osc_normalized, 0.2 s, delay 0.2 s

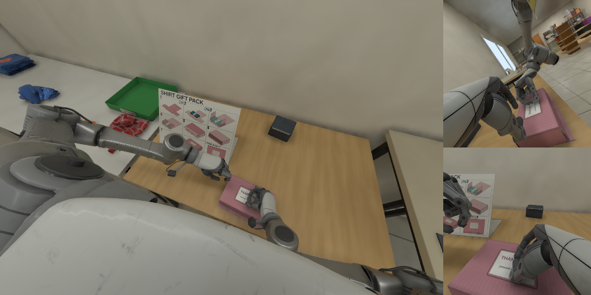R 326 -21 62, 16 55 -82, 98 -15 8, 0, tips 19 42 120, 21 59 122, 7 49 67, -11 47 59. L 330 103 134, -1 -44 -90, -13 89 -44, 9, tips 17 -33 122, 18 -69 124, 7 -47 80, -11 -43 71. Base. Head 21 56. Camera 120 26 705, 52 20 -83, 36 -93 0

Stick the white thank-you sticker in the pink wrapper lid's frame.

[0.001, 0.001, -0.004, 0.000, 0.000, 0.000, 1.00, 0.003, 0.029, -0.008, 0.003, -0.034, -0.018, -0.006, -0.001, -0.011, 0.000, 0.004, -0.008, -0.004, 0.017, 0.009, 0.000, 0.000, 0.000, 0.83, 0.000, 0.000, 0.000, 0.000, 0.000, 0.000, 0.000, 0.000, 0.000, 0.000, 0.000, 0.000, 0.000, 0.000, 0.000, 0.000, 0.000]
